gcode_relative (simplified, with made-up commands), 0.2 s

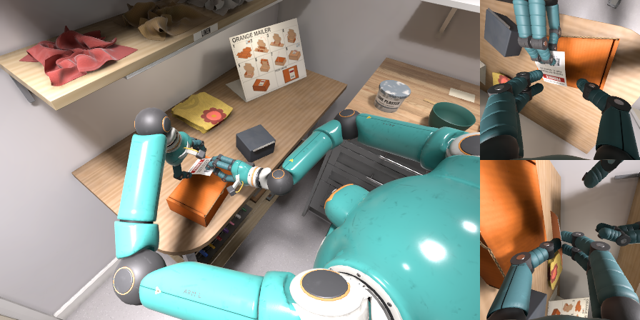R 527 140 944, 86 42 -29, 25 14 96, 0, tips 0 -5 144, 12 7 146, -12 7 146. L 531 198 998, 12 -36 -92, -44 82 -38, 52, tips 0 35 145, 12 -34 146, -12 -34 146. Base. Camera 61 383 1582, 52 -40 -76, -59 -81 2

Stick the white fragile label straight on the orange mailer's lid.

T1 G91 G1 X0.1 Y-0.1 Z-15.1
T2 G91 G1 X-1.1 Y-0.2 Z-24.6 A0.0 B0.0 C0.0 S52.5
